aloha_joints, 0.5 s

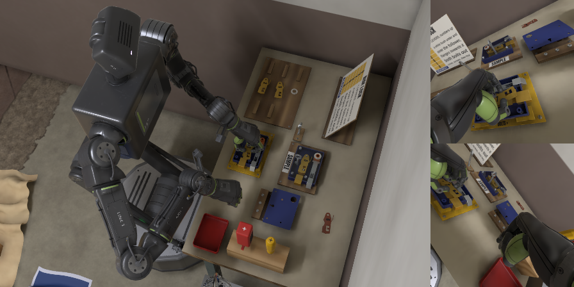R joints 50 49 -77 132 28 -73 59, 375 -106 91, 0 0 -100, 91 41 -1, 0, tips 21 44 80, 18 47 124, 6 44 74, -10 40 66, -22 39 60. L joints -2 16 -32 126 -8 -84 52, 373 102 30, 3 -18 -98, -98 -22 1, 6, tips 18 -31 107, 19 -61 108, 7 -44 68, -10 -41 60, -22 -40 54. Torso joints 444. Base. Camera 669 -725 1755, -22 42 -88, 94 33 -7
[-0.036, 0.284, -0.551, 2.202, -0.141, -1.466, 0.900, 0.06, 0.018, -0.031, 0.107, 0.019, -0.061, 0.108, 0.007, -0.044, 0.068, -0.010, -0.041, 0.060, -0.022, -0.040, 0.054, 0.867, 0.852, -1.347, 2.302, 0.481, -1.273, 1.027, 0.00, 0.021, 0.044, 0.080, 0.018, 0.047, 0.124, 0.006, 0.044, 0.074, -0.010, 0.040, 0.066, -0.022, 0.039, 0.060, 0.444, 0.000, 0.000, 0.000]

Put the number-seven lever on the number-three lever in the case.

[-0.040, 0.433, -0.524, 2.233, 0.036, -1.340, 0.758, 0.03, 0.018, -0.033, 0.105, 0.019, -0.057, 0.106, 0.007, -0.044, 0.069, -0.010, -0.041, 0.060, -0.021, -0.040, 0.054, 0.867, 0.853, -1.347, 2.302, 0.481, -1.272, 1.027, 0.00, 0.021, 0.044, 0.080, 0.018, 0.048, 0.125, 0.006, 0.044, 0.074, -0.010, 0.040, 0.067, -0.022, 0.039, 0.060, 0.444, 0.000, 0.000, 0.000]
